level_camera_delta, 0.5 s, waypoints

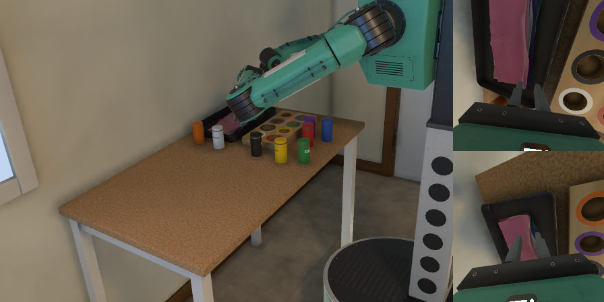R 78 695 1931, -29 93 22, 75 36 -55, 29. L -5 713 1772, -30 93 21, 75 37 -54, 25. Base. Camera 779, -3 43 90, 100 8 0

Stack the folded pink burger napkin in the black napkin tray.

R504469496487500482500 L497455508488500482500 B500500500
